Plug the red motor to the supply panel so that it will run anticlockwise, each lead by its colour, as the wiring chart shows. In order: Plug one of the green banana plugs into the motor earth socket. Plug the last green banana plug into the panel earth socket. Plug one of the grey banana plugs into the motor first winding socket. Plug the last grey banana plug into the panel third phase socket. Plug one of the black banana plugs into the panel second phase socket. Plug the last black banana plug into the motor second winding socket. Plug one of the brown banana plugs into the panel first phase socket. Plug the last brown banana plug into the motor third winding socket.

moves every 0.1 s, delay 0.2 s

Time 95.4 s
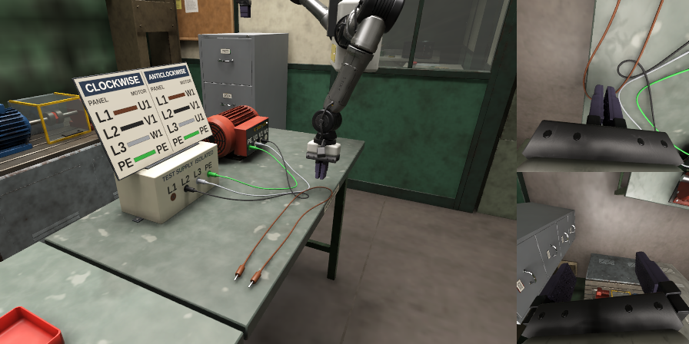C524 R484486735500600500489500401094e558454767 L553609488494599488410500544005e584487494

hold
hold
hold
L499500501
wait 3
L502508502
L503518504
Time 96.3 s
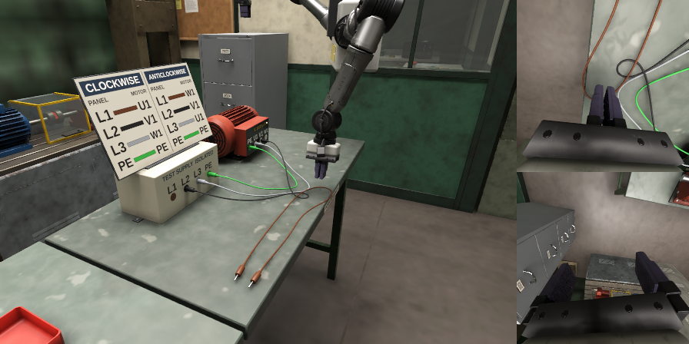C524 R484486735500600500489500401094e558454767 L552609488494599488410500545005e584487494

L504529506
L504533508
L507527517
L510517527
L514507535
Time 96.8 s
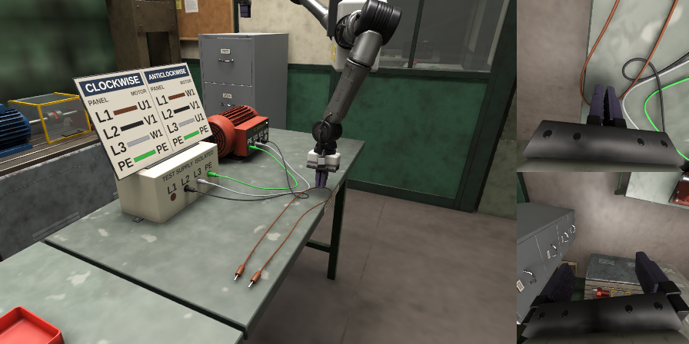C524 R484486735500600500489500401094e558454767 L554622491494599488410500545005e583499493

L515502539
L517501542
L517501542
L516501542
L516501542
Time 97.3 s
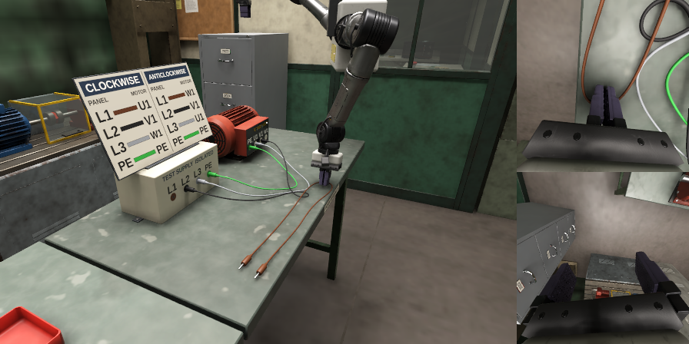C524 R484487735500600500489500401094e558454767 L562624510494599488410500545005e583503493

L516501540
L515501536
L512501528
L508501520
L504501510
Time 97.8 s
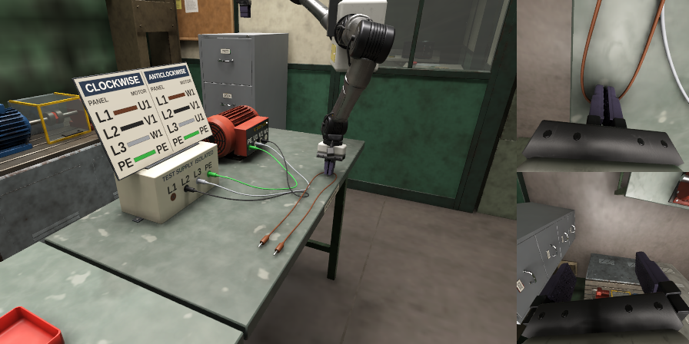C524 R484486735500600500489500401094e558454767 L569624530494599488410500544004e581510493

hold
hold
hold
L498493496500500500526
L495484489
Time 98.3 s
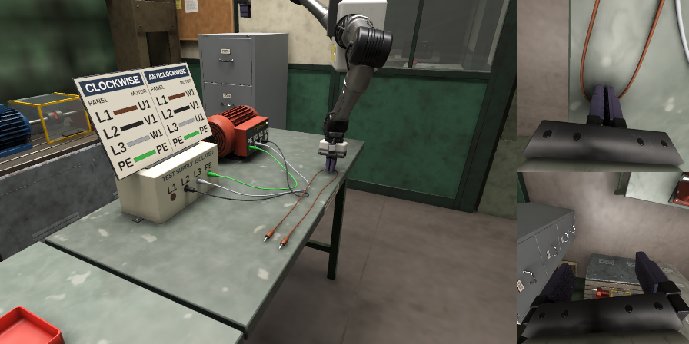C524 R484486735500600500489500401094e558454767 L571624534494599488410500544005e581511494

L490475478498500500500
L485471469497500501500
L480472463497501502500e513462501
L478474459496501502500
L477476457495500502500
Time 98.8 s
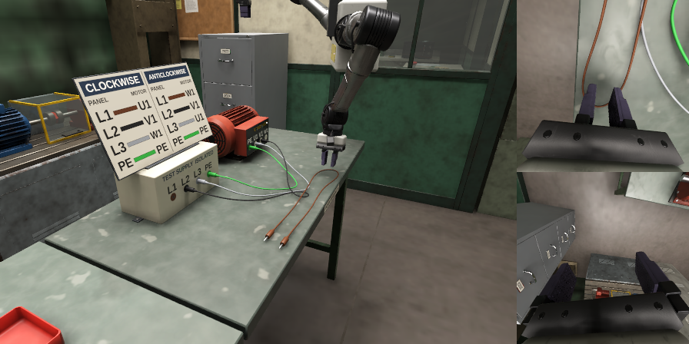C524 R484487735500600500489500401094e558454767 L565612522492598484411500545031e585495493

L476478455495500502500
L474481454495500503500
L474482454494500503500
L474483454494500503500
L474483454494500503500
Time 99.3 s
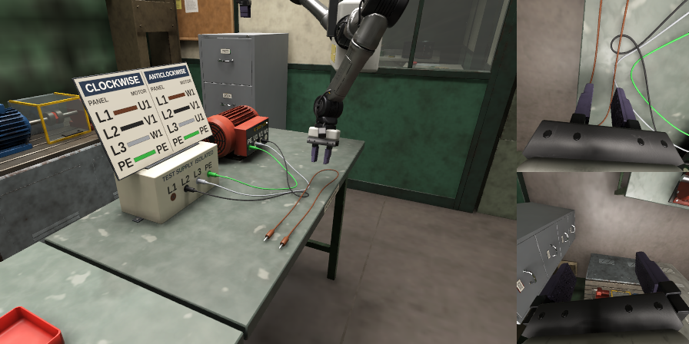C524 R484486735500600500489500401094e558455767 L552601498488596475411500545031e587482495

L474483454494500503500
L474482455494500503500e499496501
L474481455493500504500e498497501
L474480455492501504500e496497501
L474478456491501504500
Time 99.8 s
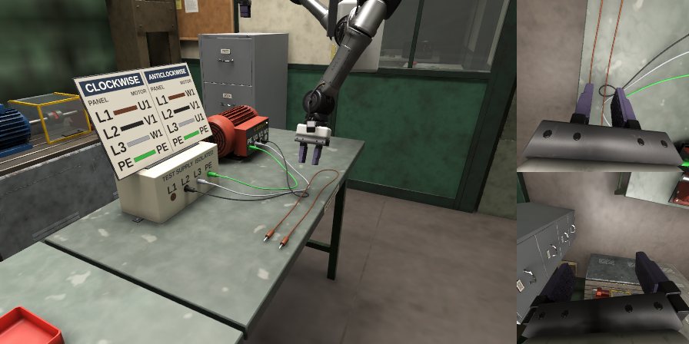C524 R484486735500600500489500401094e558454767 L538591474482592465411500545031e586478496

L474474458491500505500
L475470460490500506500
L476466463488500506500
L477462468486500507500
L480460474486500507500
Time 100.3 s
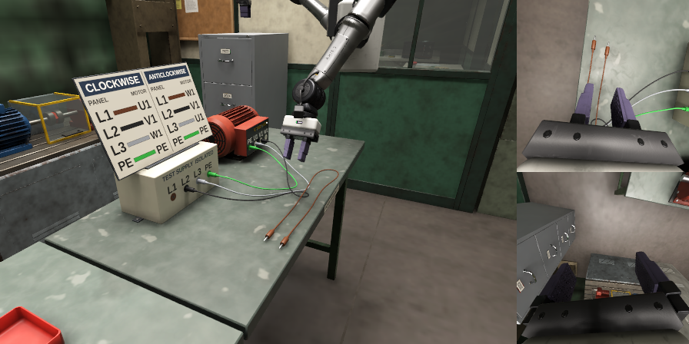C524 R484487735500600500489500401094e558454767 L524577452474582450411500546031e584476497

L485466481488501506500
L489475487491501505500
L494487493494500503500
L498495497
hold
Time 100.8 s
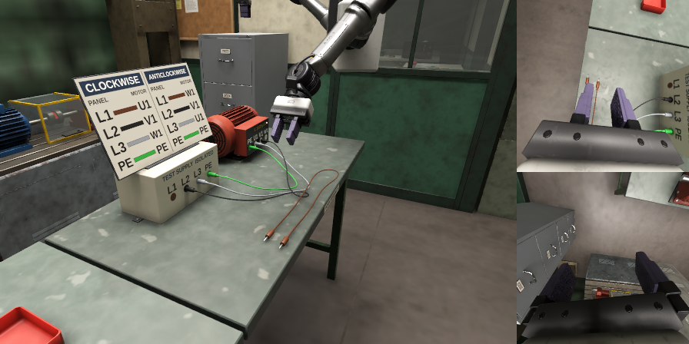C524 R484486735500600500489500401094e558454767 L517561443467569435411500546031e587474497

L500500500
hold
R500503500e500503500 L500503501e502505499
R500508500e500508500 L500509500e502510499
R500514500e500515500 L500515500e501515500
R500519500e500519500 L500520500e500519500
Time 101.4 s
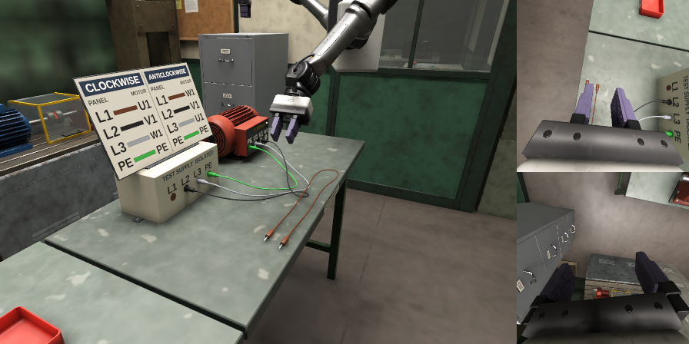C524 R484487735500600500489500401094e558456767 L517562443467568435411501546031e587476497

R500524500e500522501 L500524500e500523499
R500526500e500522502 L500525500e500524499
R500522500e500521501 L500521500e500521500
R500521500e500521500 L500521500e500520500
R500521500e500521500 L500521500e500521500
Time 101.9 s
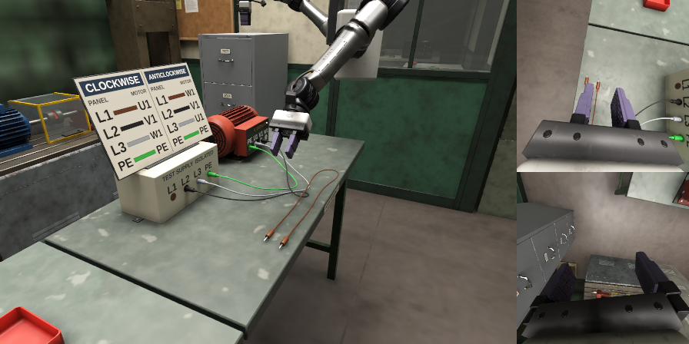C524 R484499735500600500489500401094e558467767 L517574443467568435411500546031e587488497

R500520500e500520500 L500521500e500520500
R500518500e500519500 L500518500e501518500
R500518500e500519500 L500518500e501518500
R500519500e500519499 L500518500e500518501
R500521500e500521500 L500521500e500521500
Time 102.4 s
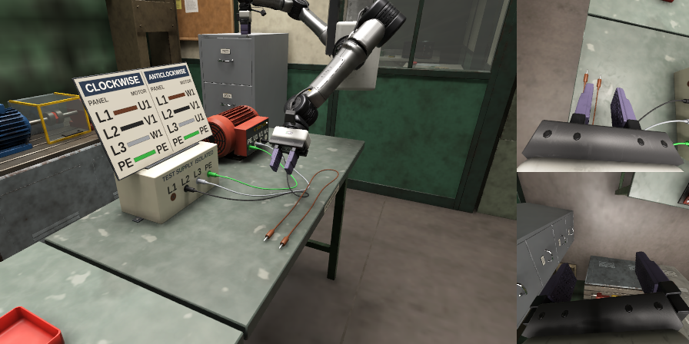C524 R484509735500600500489500401094e558478767 L517584442467568435411500546031e587498497

R500520500e500521500 L500521500e500520500
R500520500e500520500 L500520500e500520500
R500519500e500519499 L500519500e501519500
R500520500e500520500 L500520500e501520500
R500520500e500520500 L500520500e500519500
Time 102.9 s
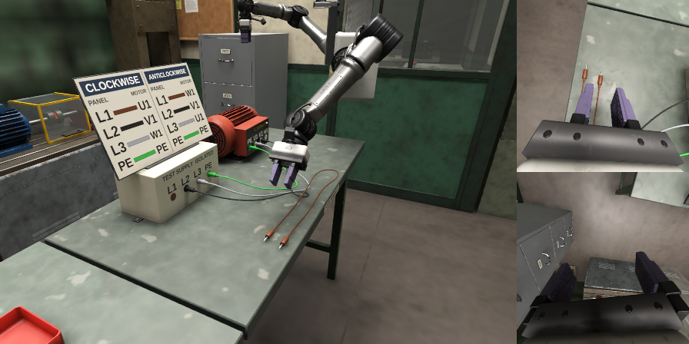C524 R484520735500600500489500401094e558488767 L517595442467568435411501546031e587509497

R500520500e500520500 L500520500e500520500
R500519500e500520500 L500519500e500519500
R500516500e500519499 L500517500e501517501
R500511500e500515498 L500511500e501512502
R500505500 L500505500
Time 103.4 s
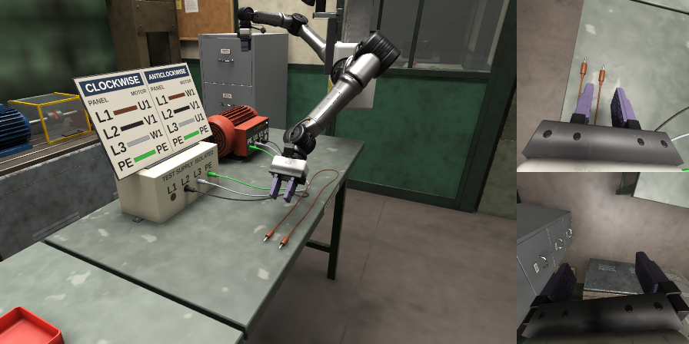C524 R484531735500600500489500401094e558499767 L517606442467568435411501546031e587519497

hold
hold
hold
hold
L497505494
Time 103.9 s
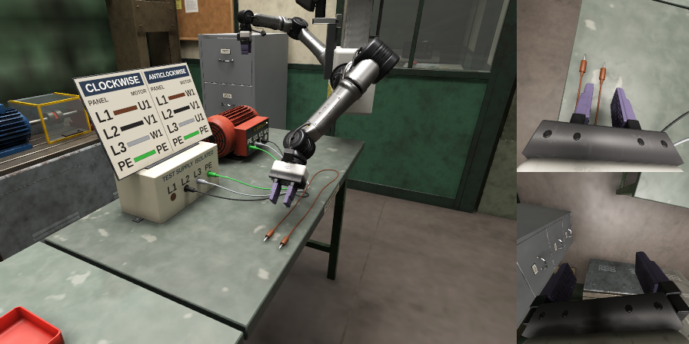C524 R484533735500600500489500401094e558501767 L517608442467568435411501546031e587521497

L493510487500501500500
L489516481
L488519478500501501500
L490523481501501501500
L492524485
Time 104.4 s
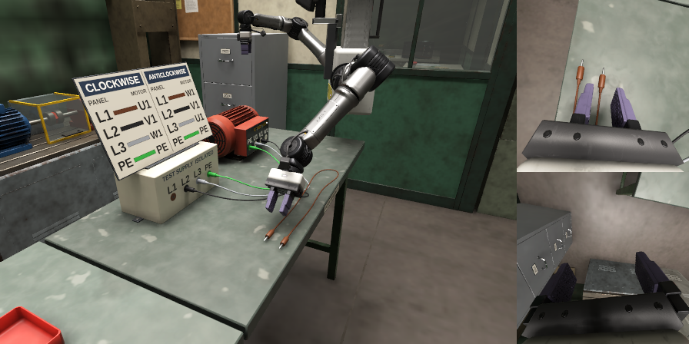C524 R484533735500600500489500401094e558501767 L513614435466568436412500547031e583529495

L495520491500501500500
L497514496
L499507498
hold
hold
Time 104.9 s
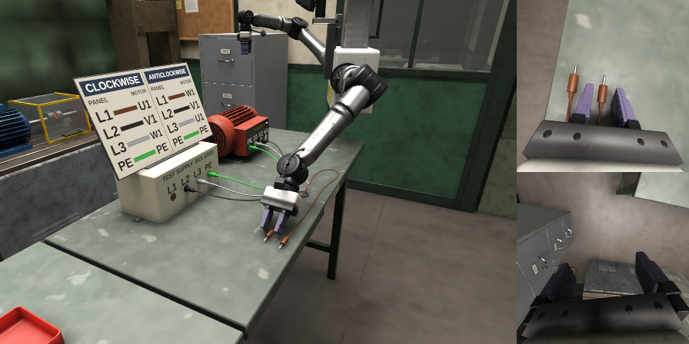C524 R484533735500600500489500401094e558501767 L510622431465569436412500548030e580539494

L500502500500500500470
hold
hold
hold
hold
L499502500
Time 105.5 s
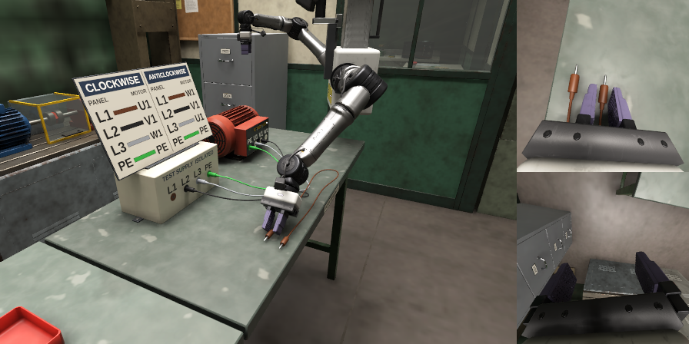C524 R484533734500600500489500401094e558501767 L511622430465569436412500548014e580539494

hold
hold
L498493501499502500500
L496484501499505499500
L492478501497509498500
L489479502496513497500
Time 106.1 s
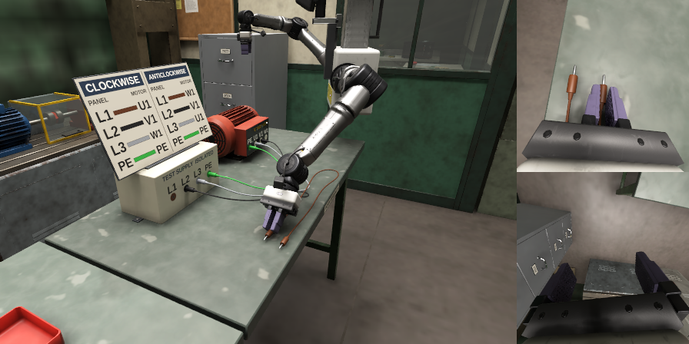C524 R484533735500600500489500401094e558501767 L510619431463568437414501551013e581536494

L488484503495516497500
L489488503494518498500
L488491503494518498500
L488492503494518498500
L487493503494518499500
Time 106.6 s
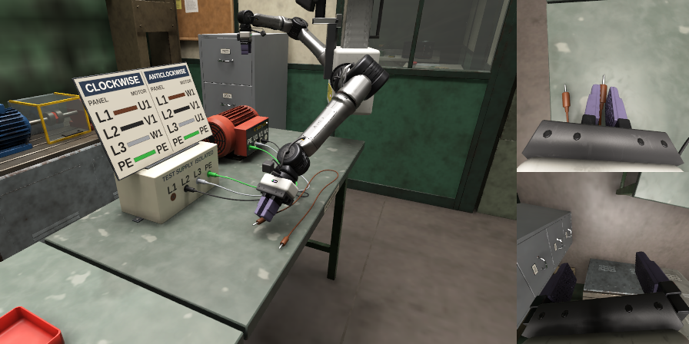C524 R484533735500600500489500401094e558501767 L504611432449564443432510573013e581532495

L488495504493518500500
L488496504493517500500
L488496504494517500500
L487496504494518501500
L486496504493518501500
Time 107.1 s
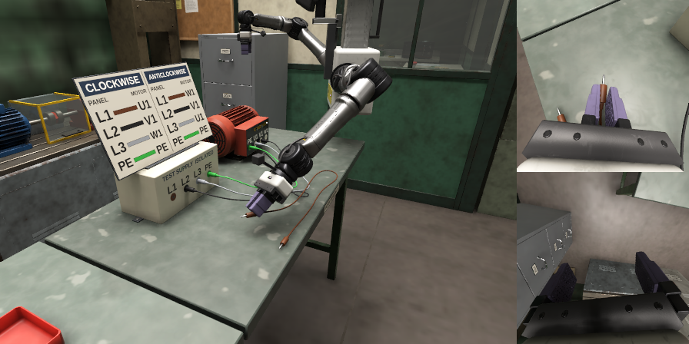C524 R484533735500600500489500401094e558501767 L497608434433559455459521589013e584535494

L486497506493518501500
L486497506493517501500
L484496506493517501500
L483496507493517501500
L482497509493517501500
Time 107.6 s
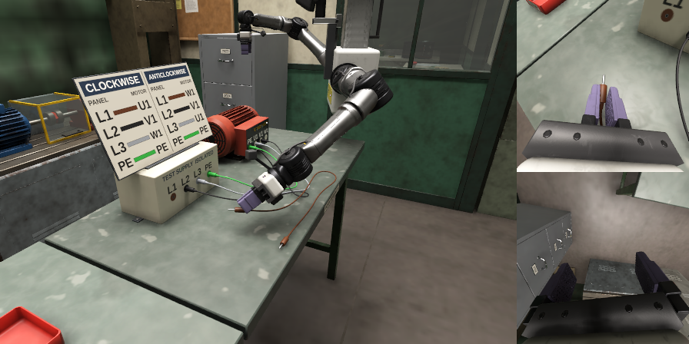C524 R484533735500600500489500401094e558501767 L490606437420553472489533594013e584543493

L480498511492517501500
L477498513491517500500
L473499515490516499500
L468500518488513498500
L463501520487512497500
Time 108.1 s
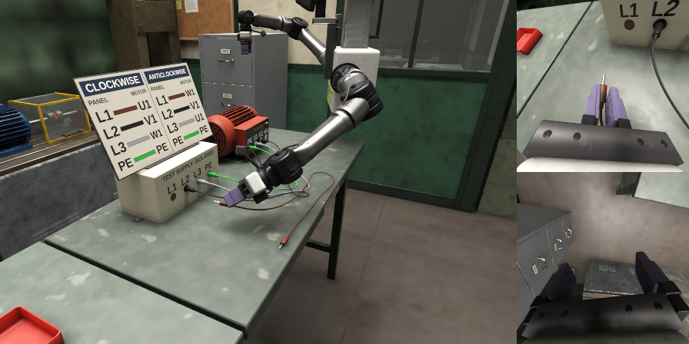C524 R484533735500600500489500401094e558501767 L478605443414551490518547587013e578551494

L459503519486510498500
L457505515487508499500
L462507509492505499500
L471507503496503500500
L485504500498501500500
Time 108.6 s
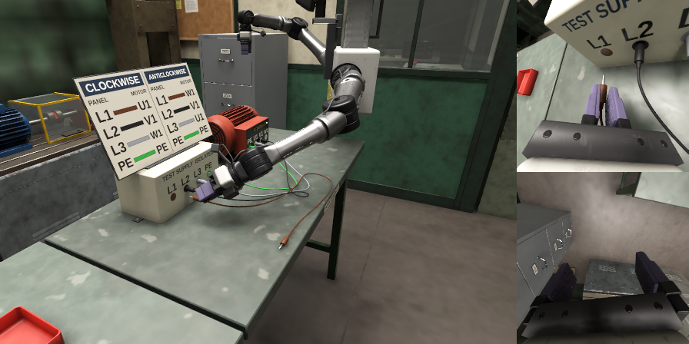C524 R484533735500600500489500401094e558501767 L458608452415552494533563570013e562562499

L496502500
hold
hold
hold
L497501502
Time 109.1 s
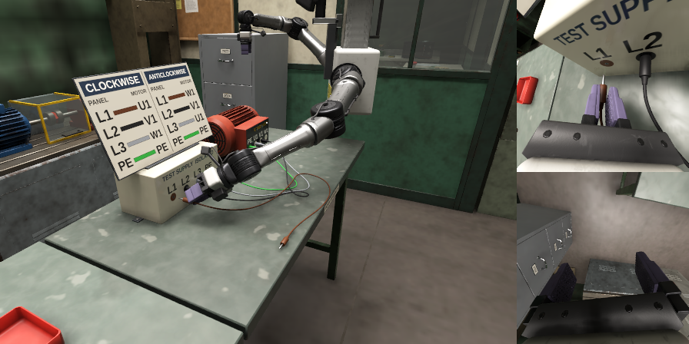C524 R484533735500600500489500401094e558501767 L454609452415552494534564569013e558565501

L494501504499500500500
L491501506
L490500505
L490499504
L491500504
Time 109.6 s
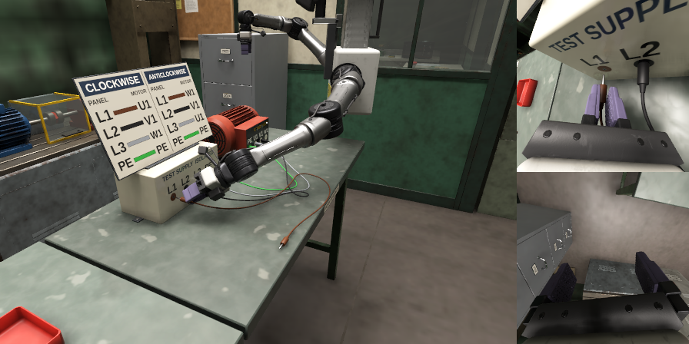C524 R484533735500600500489500401094e558501767 L450609454415552493534565568013e555566502

L491500506
L490500506
L488500508501501501500
L486500509501502501500
L486500511501502501500
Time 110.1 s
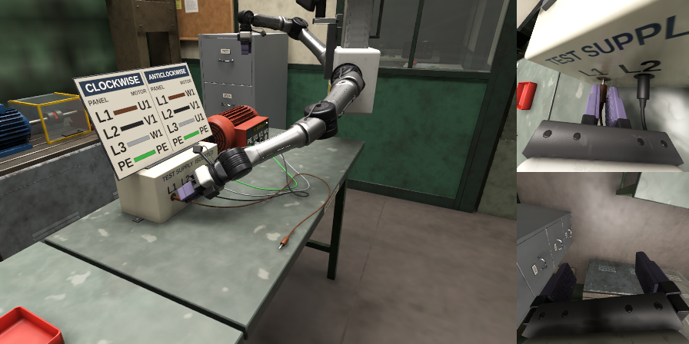C524 R485533734500600500489500401094e558501767 L447609455415552493534565568013e551567504

L485500512
L485500512502502502500
hold
hold
hold
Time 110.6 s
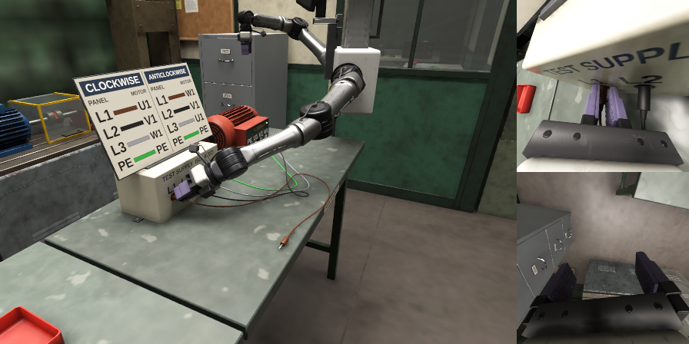C524 R485533734500600500489500401094e558501767 L445609456415552493534564569013e549567506

L494500506501501501500
L498500502500501500500
L501500500
L502500499
L502500500
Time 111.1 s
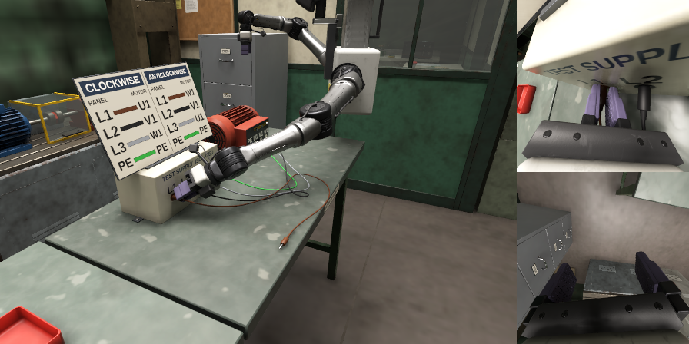C524 R484533735500600500489500401094e558501767 L445609456415552493535564568013e549567505

hold
hold
hold
L503500499500499500515
L503500499
hold
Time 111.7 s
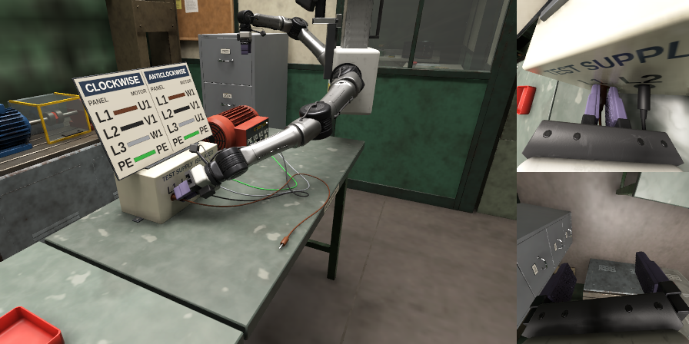C524 R484533735500600500489500401094e558501767 L445609456415552494534565568013e549567505

hold
hold
hold
hold
hold
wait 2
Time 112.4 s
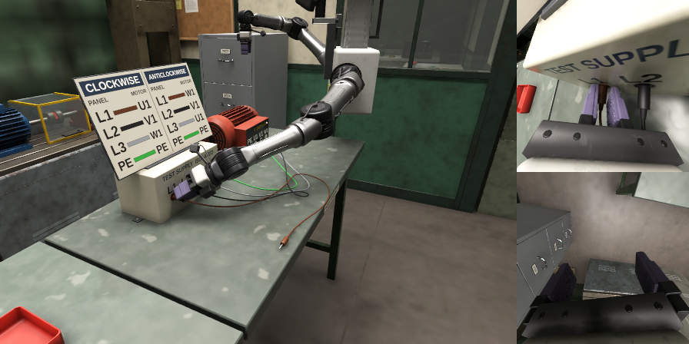C524 R484533735500600500489500401094e558501767 L446609456415552493534565568026e550567505

L503496502500501499500
L509490505
L519484506499503496500
L530482507499507492500
L535484504498510489500
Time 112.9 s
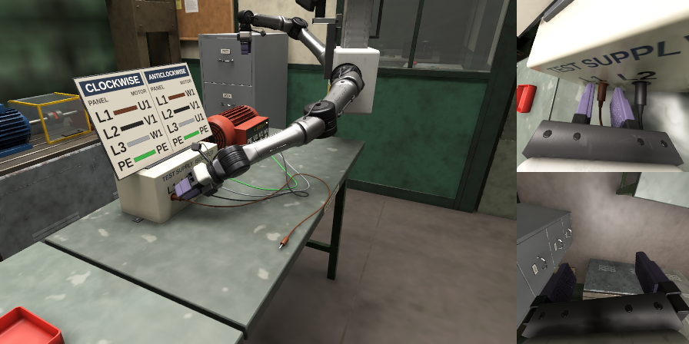C524 R484533735500600500489500401094e558501767 L448606457415553494536564568028e557562501

L535490499497512487500
L533495495496512486500
L531498493496513486500
L529500491495513486500
L528502490494513487500
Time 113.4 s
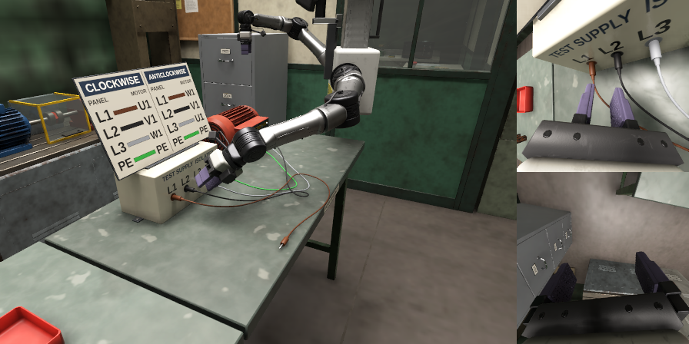C524 R484533735500600500489500401094e558501767 L466600457429570505560557555028e568554496

L528503489493512487500
L528503489493512487500
L528503489492512488500
L528503489491512489500
L528503488491512489500
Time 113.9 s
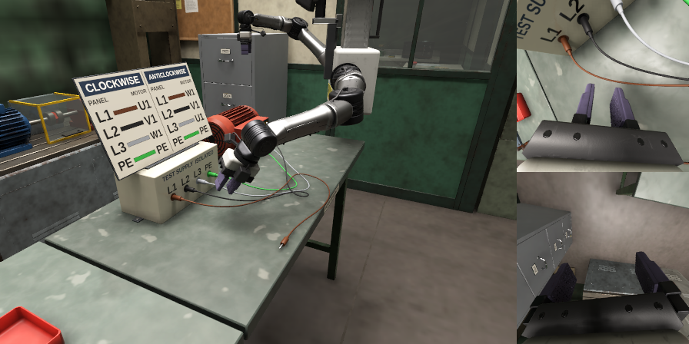C524 R484533735500600500489500401094e558501767 L481601452449586510583545533028e570553495

L528502488490512489500
L528501488489512490500
L528502488489512490500
L528502487489512491500
L527502487488512492500
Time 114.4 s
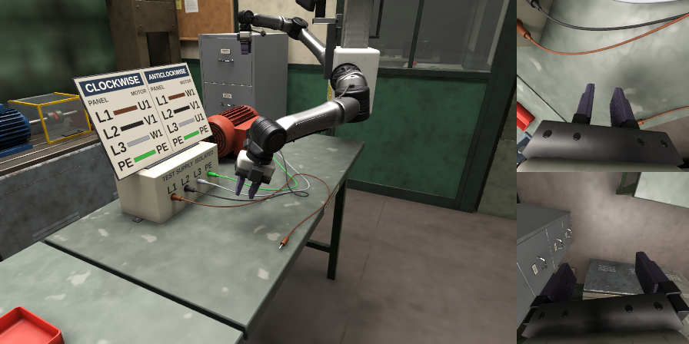C524 R484533735500600500489500401094e558501767 L496602446468595502595532505028e576550494

L527501487488512493500
L526501487487512493500
L526502487487512494500
L526503487487512494500
L526503486487512495500
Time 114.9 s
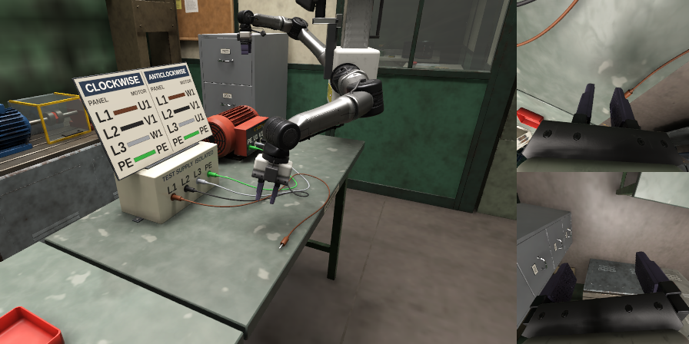C524 R484533735500600500489500401094e558501767 L510603439481597485596516478028e585545493

L524505485487512496500
L519507486489510498500
L513510488491507499500
L507510492495504499500
L503505496498502499500
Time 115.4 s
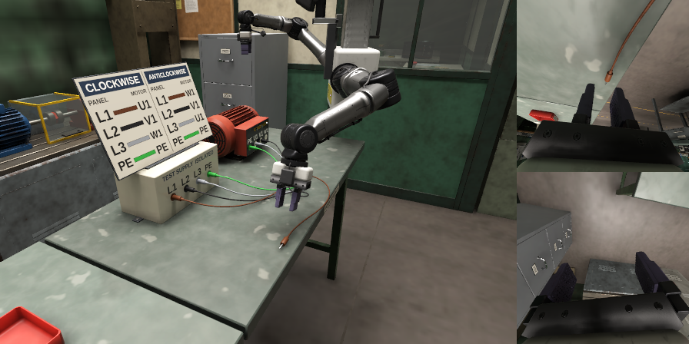C524 R484533735500600500489500401094e558501767 L522606431482593468590502457028e593540493

hold
hold
L500500500
L499503498
L497509495
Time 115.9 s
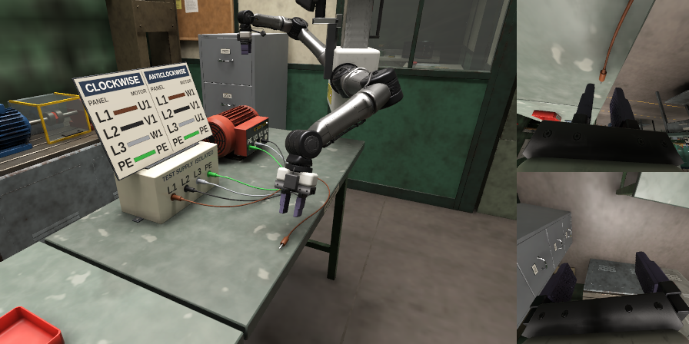C524 R484533735500600500489500401094e558501767 L523608430482592465589500454028e593540493

L495516492
L494522489500499500500
L495524488
L496524490
L497520493
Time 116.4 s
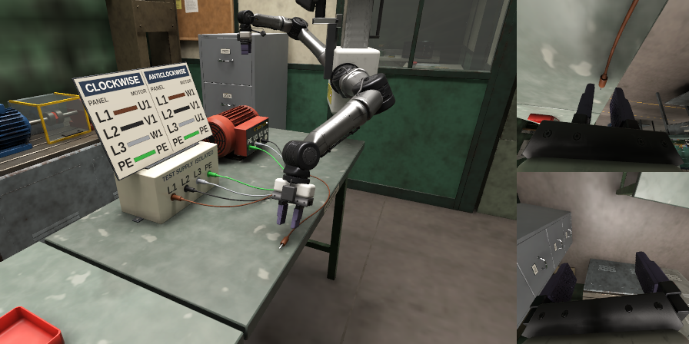C524 R484533735500600500489500401094e558501767 L521617425483592465589500455028e585546493

L498515497
L499509499
L500504499
hold
L500501500499500501472
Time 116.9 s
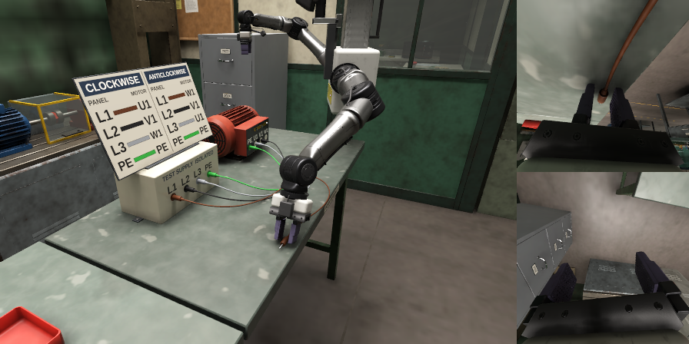C524 R484533735500600500489500401094e558501767 L520624423483592465589500455028e581550493

hold
L500501500500500500500
hold
hold
hold
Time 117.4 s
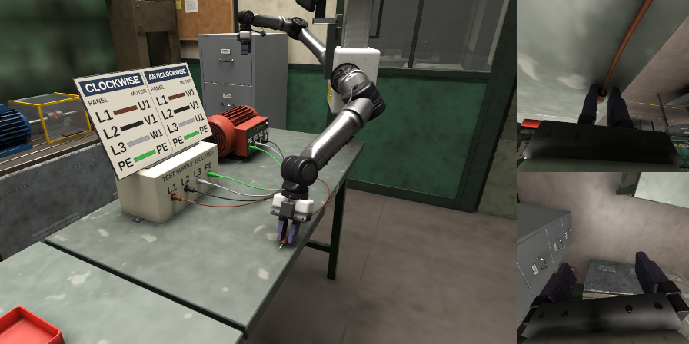C524 R484533735500600500489500401094e558501767 L521624423483592465589500455014e581550493

hold
L500501500
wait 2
R500499500 L500500500
R500495500e500495500 L500496500e501496500
R500489500e500488500 L500489500e501490500
R500483500e500482500 L500482500e500483500
